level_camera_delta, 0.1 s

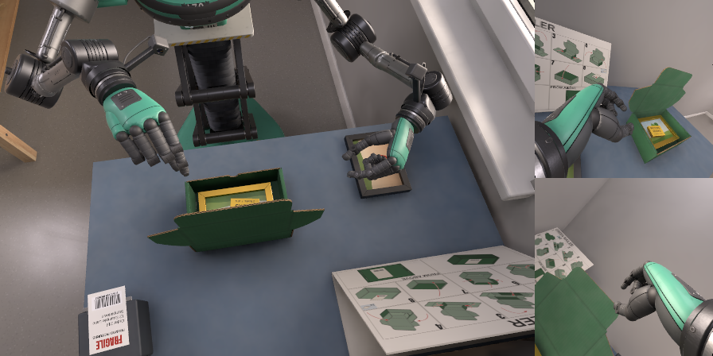R -138 464 224, 39 70 -60, 49 -71 -50, 16, tips 15 24 124, 15 68 125, 6 43 75, -10 40 66, -21 39 60. L 171 616 298, -86 49 -15, -10 13 99, 15, tips 15 -25 124, 16 -68 125, 6 -43 73, -10 -41 66, -21 -39 60. Base. Camera 1626, 0 92 40, 100 0 0

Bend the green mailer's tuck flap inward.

R522488482503512491501t500501500i499501500m500500499r500500500l500500500 L520461485503495519502t500501500i500500500m500500500r500500500l500500500 B500500500
